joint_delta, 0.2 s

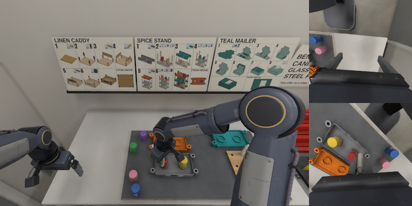R joints -17 39 14 111 -36 48 13, 385 -37 152, 0 0 -100, -71 71 0, 18. L joints -9 -1 -30 124 -25 52 -7, 298 348 217, 0 0 -100, 0 100 0, 110. Torso joints 585. Base. Head 0 41. Camera 57 1 787, 75 0 -66, 0 -100 0

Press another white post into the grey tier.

R462562503472479482560482 L500500500500501500499500 E499500
